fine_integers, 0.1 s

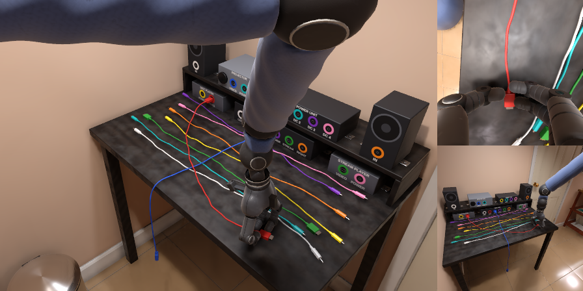R 215 -845 3, -5 -10 -99, 74 -67 3, 10, tips 0 -20 158, 15 7 159, -15 18 160. Base. Camera -411 -650 775, 80 -10 -60, -12 -99 1
21483,-84458,265,27994,12445,-1289,993,0,-2007,15790,1517,695,15904,-1517,1775,15965,0,0,0

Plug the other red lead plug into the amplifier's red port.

21432,-84399,591,27989,12458,-1323,0,0,-417,14876,1517,-516,15217,-1517,434,15286,-2,-2,1
